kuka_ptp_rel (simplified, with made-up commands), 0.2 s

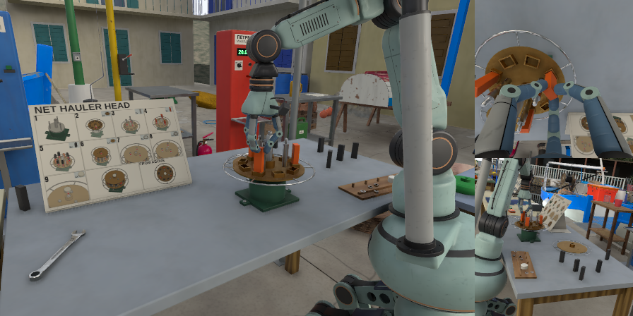R joints -52 3 105 -9 65 6, 264 313 179, -1 1 -100, 66 75 0, 16, tips 0 -20 146, 7 5 142, -17 10 146. Torso joints 136. Base. Camera -240 896 403, 67 -67 -31, -70 -71 2

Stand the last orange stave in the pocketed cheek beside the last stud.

PTP_REL {A1 0.06, A2 0.32, A3 0.43, A4 -0.05, A5 -0.73, A6 0.07}
GRIP(1.2)
SET_middle({middle_x 0.5, middle_y 1.6, middle_z 1.0})
